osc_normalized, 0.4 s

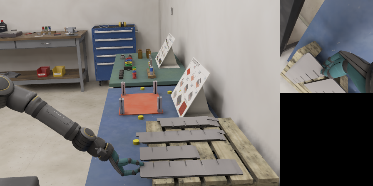R 516 219 884, 100 1 0, 0 0 -100, 0, tips 13 34 104, 20 45 105, 6 45 105. Base. Camera 498 -653 1444, 2 95 -32, 100 -4 -3

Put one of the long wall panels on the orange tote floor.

[0.003, 0.025, 0.089, 0.296, 0.001, 0.018, 1.00, 0.000, 0.000, 0.000, 0.000, 0.000, 0.000, 0.000, 0.000, 0.000, 0.000, 0.000, 0.000]
